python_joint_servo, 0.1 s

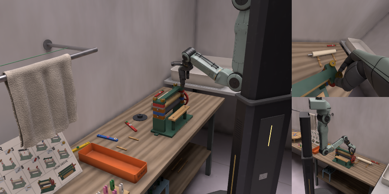R joints -25 -5 116 -24 -82 39, 504 121 239, 0 0 -100, 95 -30 0, 9, tips 19 36 148, 21 76 150, 8 52 86, -14 48 76. Torso joints 827. Base. Camera -1038 855 866, 88 -27 -39, -31 -95 -3
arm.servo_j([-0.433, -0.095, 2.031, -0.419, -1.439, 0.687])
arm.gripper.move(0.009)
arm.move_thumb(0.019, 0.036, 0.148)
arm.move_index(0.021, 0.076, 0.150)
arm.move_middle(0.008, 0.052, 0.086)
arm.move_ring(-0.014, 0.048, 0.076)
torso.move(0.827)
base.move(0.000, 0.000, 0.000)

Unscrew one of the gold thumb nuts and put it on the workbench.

arm.servo_j([-0.363, -0.124, 2.060, -0.278, -1.352, 0.443])
arm.gripper.move(0.000)
arm.move_thumb(0.022, 0.051, 0.144)
arm.move_index(0.024, 0.059, 0.145)
arm.move_middle(0.008, 0.052, 0.082)
arm.move_ring(-0.014, 0.048, 0.073)
